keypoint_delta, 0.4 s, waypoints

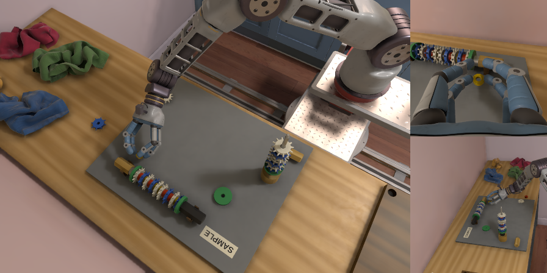R -235 785 373, -31 41 -85, -94 0 34, 14, tips 18 -15 146, 18 15 146, -18 18 147, -18 -19 147. Base. Camera 853, -3 88 47, 100 4 0

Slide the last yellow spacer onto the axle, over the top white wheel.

R605400485552500495540499482t500500500i500501500m500498499r500504499
